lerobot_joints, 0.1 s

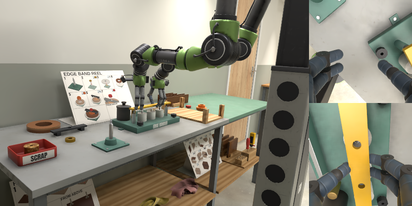R joints -24 11 71 -19 -46 -146, 557 -34 110, 0 3 -100, -100 0 0, 23, tips 0 -22 145, 12 19 145, -12 19 145. L joints 2 -7 99 29 -62 131, 471 190 148, 0 0 -100, 77 -64 0, 53, tips 0 36 145, 12 -35 146, -12 -34 146. Torso joints 837. Base. Camera -315 981 380, 64 -74 -19, -75 -66 5
{"right_j1.pos": -24.0, "right_j2.pos": 11.0, "right_j3.pos": 71.2, "right_j4.pos": -19.5, "right_j5.pos": -46.0, "right_j6.pos": -146.4, "right_grip.pos": 19, "right_thumb_x.pos": 0.0, "right_thumb_y.pos": -21.8, "right_thumb_z.pos": 144.8, "right_index_x.pos": 11.5, "right_index_y.pos": 18.8, "right_index_z.pos": 145.1, "right_middle_x.pos": -11.5, "right_middle_y.pos": 18.7, "right_middle_z.pos": 145.0, "left_j1.pos": 2.4, "left_j2.pos": -7.2, "left_j3.pos": 98.5, "left_j4.pos": 29.2, "left_j5.pos": -62.4, "left_j6.pos": 130.6, "left_grip.pos": 42, "left_thumb_x.pos": 0.0, "left_thumb_y.pos": 35.9, "left_thumb_z.pos": 145.2, "left_index_x.pos": 11.5, "left_index_y.pos": -34.6, "left_index_z.pos": 146.3, "left_middle_x.pos": -11.5, "left_middle_y.pos": -34.1, "left_middle_z.pos": 146.0, "t1.pos": 836.7, "forward.pos": 0.0, "left.pos": 0.0, "turn_left.pos": 0.0}

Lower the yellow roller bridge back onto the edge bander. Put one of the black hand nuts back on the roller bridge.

{"right_j1.pos": -24.0, "right_j2.pos": 11.5, "right_j3.pos": 68.4, "right_j4.pos": -20.1, "right_j5.pos": -43.8, "right_j6.pos": -145.3, "right_grip.pos": 7, "right_thumb_x.pos": 0.0, "right_thumb_y.pos": 9.0, "right_thumb_z.pos": 130.0, "right_index_x.pos": 11.5, "right_index_y.pos": -3.4, "right_index_z.pos": 136.1, "right_middle_x.pos": -11.5, "right_middle_y.pos": -6.5, "right_middle_z.pos": 133.0, "left_j1.pos": 2.4, "left_j2.pos": -7.2, "left_j3.pos": 98.6, "left_j4.pos": 29.2, "left_j5.pos": -62.4, "left_j6.pos": 130.6, "left_grip.pos": 43, "left_thumb_x.pos": 0.0, "left_thumb_y.pos": 35.8, "left_thumb_z.pos": 145.2, "left_index_x.pos": 11.5, "left_index_y.pos": -34.9, "left_index_z.pos": 146.3, "left_middle_x.pos": -11.5, "left_middle_y.pos": -34.8, "left_middle_z.pos": 146.1, "t1.pos": 836.8, "forward.pos": 0.0, "left.pos": 0.0, "turn_left.pos": 0.0}
